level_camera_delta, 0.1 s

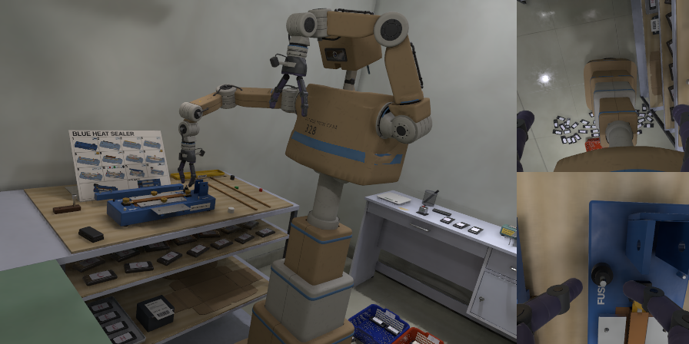R -244 485 1499, 5 100 0, 69 -4 -73, 38, tips 0 -27 146, 0 27 146. L 101 76 1093, 0 100 0, -59 0 81, 126, tips 0 75 146, 0 -74 147. Base. Camera 600, 4 25 97, 99 -15 0

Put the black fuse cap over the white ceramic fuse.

R506472517500503501501t500499500i500500500 L500500500
